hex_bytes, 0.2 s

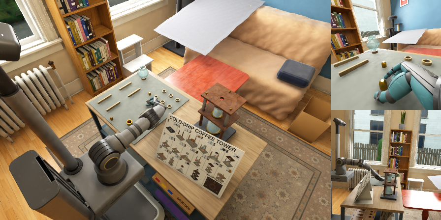R -137 1042 986, -71 62 32, 41 0 91, 25, tips 12 13 104, 13 65 105, 5 37 63. Base. Camera 1063, -1 75 66, 100 1 0

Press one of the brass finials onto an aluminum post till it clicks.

800800800800800800CA780084F8008017B77FB800800800800800800
